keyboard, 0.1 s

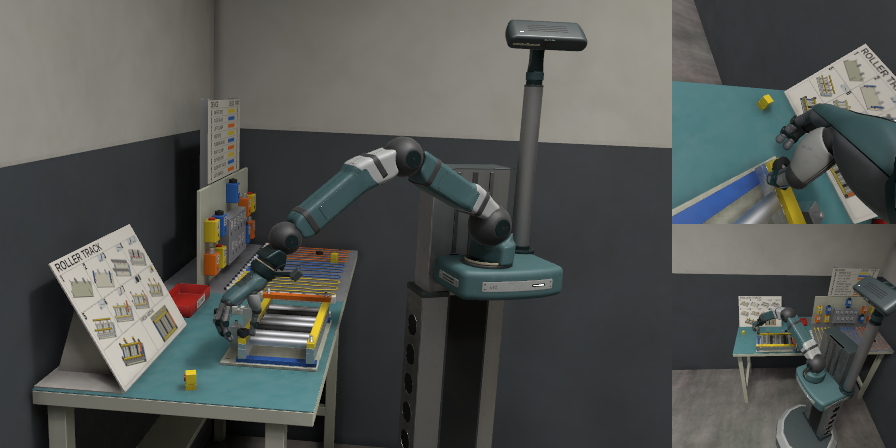R -195 547 1486, 0 100 0, -89 0 -46, 40, tips 8 15 124, 23 71 125, 6 71 125. Base. Camera 628, 1 19 98, 100 -4 0

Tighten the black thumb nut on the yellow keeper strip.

> d1 w6 x9 thumb 2 1 0
